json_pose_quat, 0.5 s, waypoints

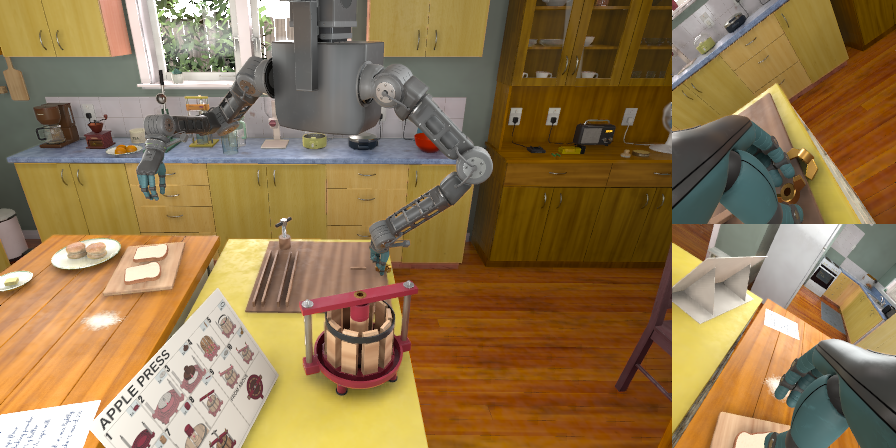R 391 -398 1202, 1 1 -100, 94 34 1, 36, tips 15 22 124, 24 72 126, 6 72 125, -10 40 66. L -9 224 883, 0 1 -100, 87 49 0, 28, tips 15 -25 124, 24 -68 125, 6 -68 125, -10 -40 66. Base. Camera 1208 697 1692, -79 -43 -44, -48 88 0
{"right": {"position": [0.391, -0.398, 1.202], "rotation": [0.001, 0.575, 0.818, 0.007], "gripper": 0.036, "thumb": [0.015, 0.022, 0.124], "index": [0.024, 0.072, 0.126], "middle": [0.006, 0.072, 0.125], "ring": [-0.010, 0.040, 0.066]}, "left": {"position": [-0.009, 0.224, 0.883], "rotation": [0.001, -0.507, -0.862, -0.003], "gripper": 0.028, "thumb": [0.015, -0.025, 0.124], "index": [0.024, -0.068, 0.125], "middle": [0.006, -0.068, 0.125], "ring": [-0.010, -0.040, 0.066]}, "base": [0.000, 0.000, 0.000]}

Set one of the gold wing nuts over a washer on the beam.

{"right": {"index": [0.023, 0.073, 0.126]}, "left": {"position": [-0.009, 0.225, 0.882], "gripper": 0.011, "thumb": [0.015, -0.034, 0.125], "index": [0.024, -0.059, 0.125], "middle": [0.006, -0.059, 0.125]}}
